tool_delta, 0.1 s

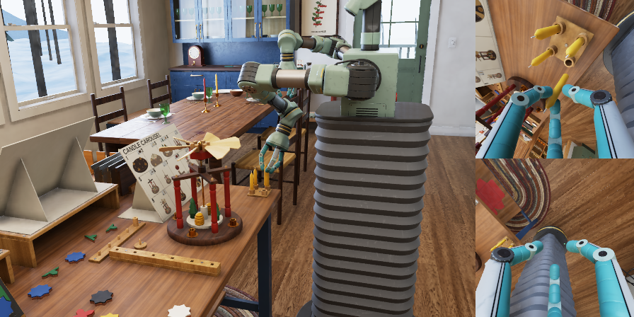R 216 316 1971, 0 100 0, 99 0 13, 44, tips 0 -30 146, 26 15 147, -26 15 147. L 99 549 1607, -42 86 -29, 70 51 49, 18, tips 0 23 146, 12 -6 147, -13 -7 148. Base. Camera 672, -1 30 95, 100 3 0

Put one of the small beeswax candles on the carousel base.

R500500500500500500501t500499500i500500499m500500500 L443470502500480467485t500500500i490501496m510501496 B500500500
